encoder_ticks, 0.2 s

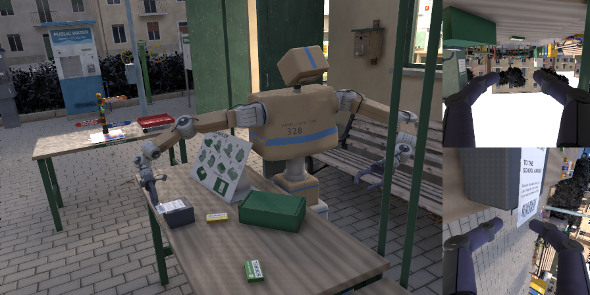R joints 101 123 -130 48 -20 69 48, 107 -754 120, 85 7 -53, 53 5 85, 33, tips 0 -25 146, 0 25 147. L joints 72 35 -84 86 -20 21 -23, 488 10 194, 18 -93 -31, 98 20 -5, 44, tips 0 31 146, 0 -30 147. Torso joints 444. Base. Camera 1434 -866 800, -90 29 -33, 33 94 -8
3197,3449,574,2596,1821,2833,2599,33,0,-25,146,0,25,147,2866,2441,1089,3027,1819,2292,1782,44,0,31,146,0,-30,147,444,0,0,2048

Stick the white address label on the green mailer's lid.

3196,3450,594,2637,1811,2790,2605,33,0,-25,146,0,24,146,2866,2441,1089,3028,1819,2292,1782,44,0,30,146,0,-31,147,444,0,0,2048
